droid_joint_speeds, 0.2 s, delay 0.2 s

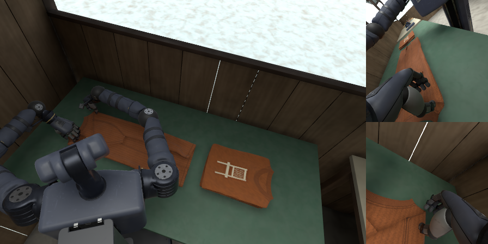R joints 81 0 -84 51 73 -54 11, 672 96 55, -3 -2 -100, 75 66 -4, 35, tips 15 22 124, 21 72 125, 4 72 125, -13 73 122, -27 74 109. L joints 70 48 -73 84 118 -88 -87, 492 210 53, -3 -6 -100, 49 87 -6, 35, tips 15 -22 124, 21 -72 125, 4 -72 125, -12 -73 122, -28 -75 109. Torso joints 616. Base. Camera -233 -172 1078, 57 -19 -80, -22 -97 7

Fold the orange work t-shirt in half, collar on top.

[-0.04, -0.03, 0.00, -0.06, -0.01, 0.03, -0.03, 0.63, 0.000, 0.000, 0.000, 0.000, 0.000, 0.000, 0.000, 0.000, 0.000, 0.000, 0.000, 0.000, 0.000, 0.000, 0.000, -0.03, -0.03, -0.01, -0.07, 0.01, -0.02, -0.05, 0.63, 0.000, 0.000, 0.000, 0.000, 0.000, 0.000, 0.000, 0.000, 0.000, 0.000, 0.000, 0.000, 0.000, 0.000, 0.000, 0.000, 0.000, 0.000, 0.00]
